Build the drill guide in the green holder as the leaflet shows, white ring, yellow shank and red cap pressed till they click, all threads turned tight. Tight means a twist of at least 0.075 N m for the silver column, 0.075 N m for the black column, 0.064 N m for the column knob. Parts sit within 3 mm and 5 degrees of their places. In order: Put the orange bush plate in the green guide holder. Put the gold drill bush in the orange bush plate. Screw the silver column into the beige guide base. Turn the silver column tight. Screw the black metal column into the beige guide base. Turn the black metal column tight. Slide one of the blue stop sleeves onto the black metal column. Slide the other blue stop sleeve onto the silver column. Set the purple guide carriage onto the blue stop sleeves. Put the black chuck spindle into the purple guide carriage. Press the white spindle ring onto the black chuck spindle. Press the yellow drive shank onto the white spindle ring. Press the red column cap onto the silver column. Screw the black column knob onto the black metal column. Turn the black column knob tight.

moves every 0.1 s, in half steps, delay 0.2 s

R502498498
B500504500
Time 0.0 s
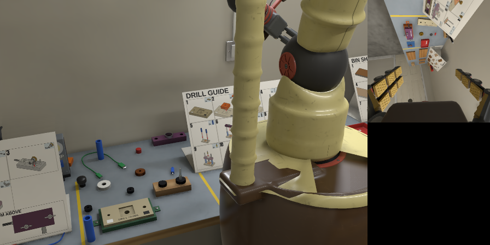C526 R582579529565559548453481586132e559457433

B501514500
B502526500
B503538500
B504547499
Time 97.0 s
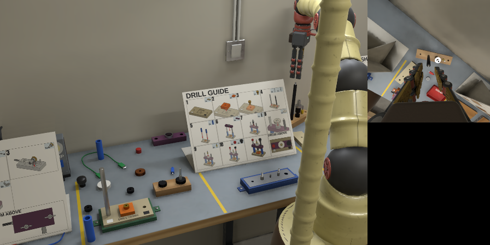C526 R617633622500600501553499585032e608559516

hold
hold
R494494494
hold
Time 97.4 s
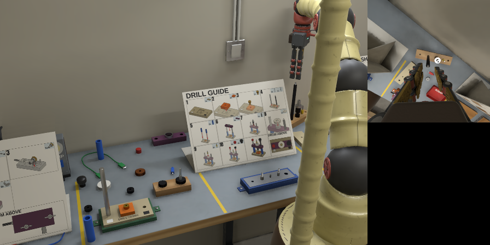C526 R617634622500600501553500585032e608559517

R496496496
hold
hold
R500504496
R500512496
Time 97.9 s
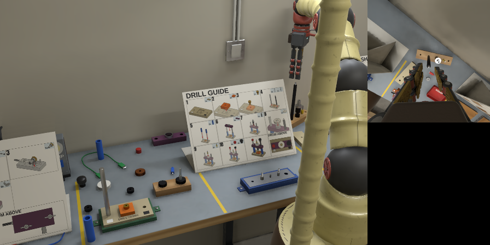C526 R616633622500600501553499585032e608559516

R498528496
R498542496
R498550498
R500544498
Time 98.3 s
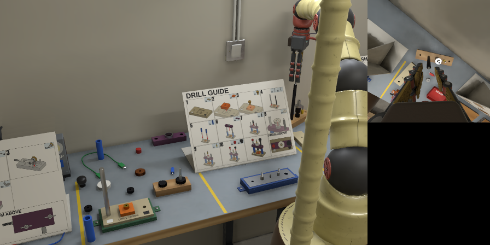C526 R616638622500600500553500585032e608559516

R500532496
R500520496
R498506496
hold
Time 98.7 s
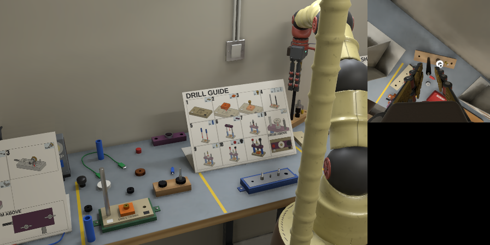C526 R617648622500600500553500585032e608562518

hold
hold
R500496496500500500474
hold
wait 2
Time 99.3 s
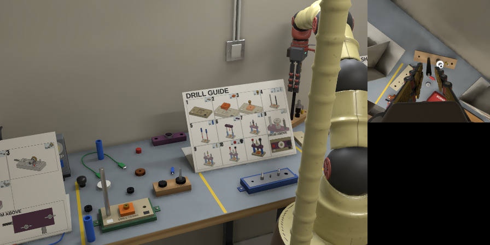C526 R617648622500600501553500585032e608562518

R498496498
hold
hold
hold
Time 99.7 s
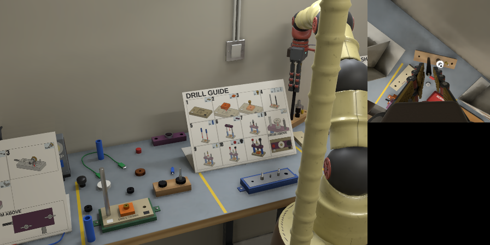C526 R617648622500600500553500585019e608562518

hold
hold
hold
hold
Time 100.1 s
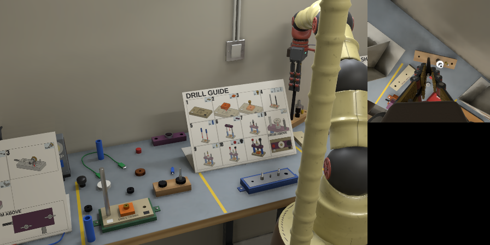C526 R617648622500600500553500585012e608562518

R498480496
R498462496
R498436496
R494420492502496500500
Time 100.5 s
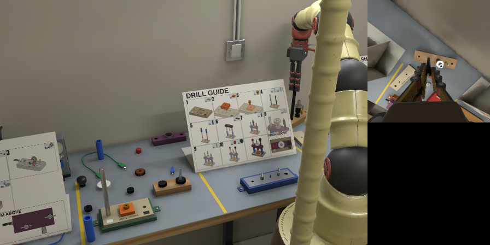C526 R616648622500600500553500585011e608562518

R477408477512486499500
R458402458522476497500
R441400441528468495500
R431404433530462495500
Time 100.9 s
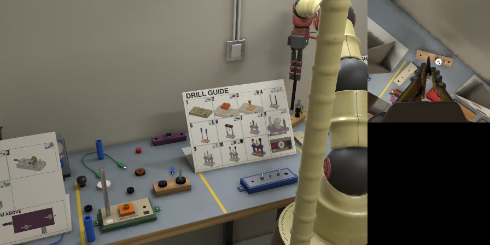C526 R615633621500600504550497587011e607555512

R427410432528458493500
R427412432524458493500
R427410432516458491500
R427410428510458491500
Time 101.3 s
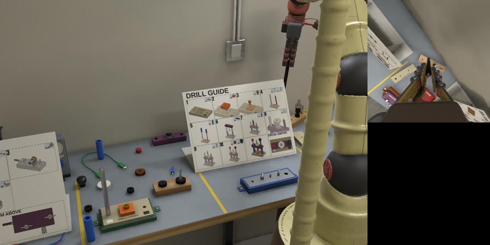C526 R601614607500596527524474594011e600536484

R425408428504458490500
R426408426500458490500
R423410428500456490500
R424414426500454492500
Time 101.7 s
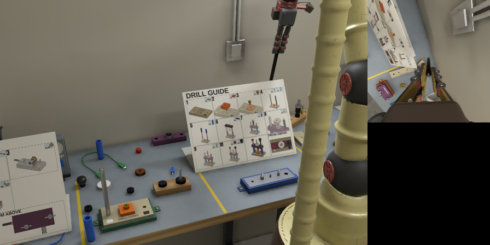C526 R585595593497593536493464593011e597528463

R418440418498452492500
R410468411498448490500e498484452
R404492407500446490500
R403500405500444490500
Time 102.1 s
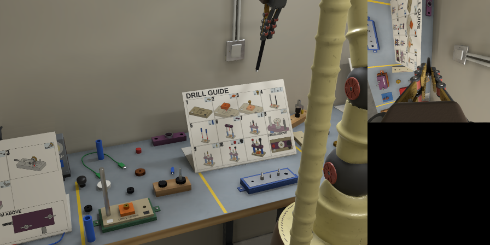C526 R568579577493594534460466585011e596524451

R407516405500444490500
R408528409500446492500
R412542414500446494500
R414548414500448494500
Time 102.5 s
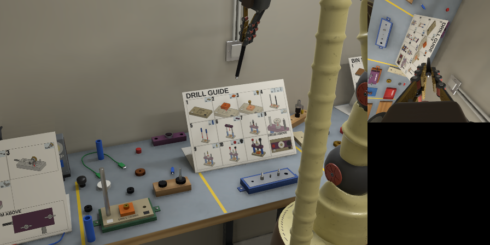C526 R548580557488594532427470561011e598522439

R414552414500448494500
R414552414502448494500
R414552414502448494500
R414550414502448496500
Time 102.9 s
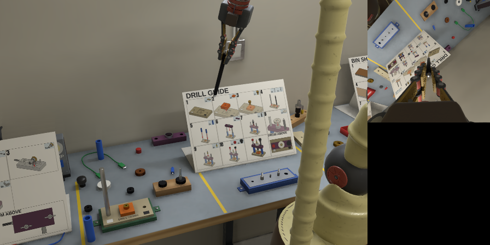C526 R528590539482594528408474528011e600523433

R414552414502448496500
R414554414504448496500
R414552414504448496500
R414552414504448498500
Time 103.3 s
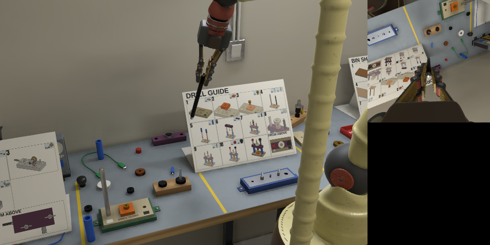C526 R509602520477595523403479491011e601524433

R414550414504448496500
R414552414504448492500
R414554414501448484500
R414554414495448476500
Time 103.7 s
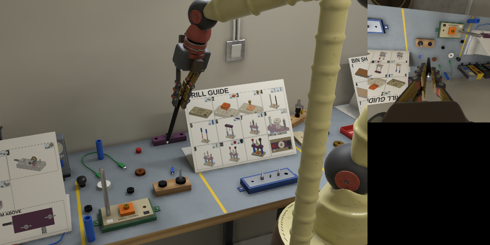C526 R491614502473595518412484455011e596525436

R416554414490450469500
R418556416488450465500
R441562437489462473500
R468570462491478484500
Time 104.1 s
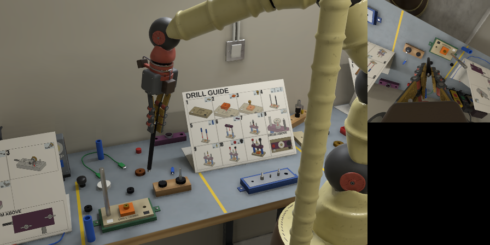C526 R472626484486599508434496425011e576527443

R491556484494490494500
R502536496
R504516498
hold
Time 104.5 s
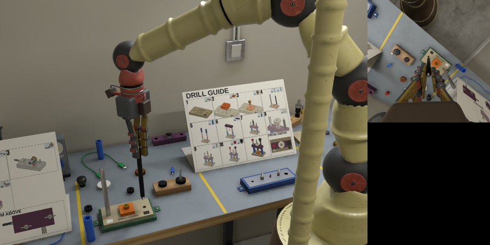C526 R463640475500600500450500414011e558534447

hold
R500496500
hold
hold
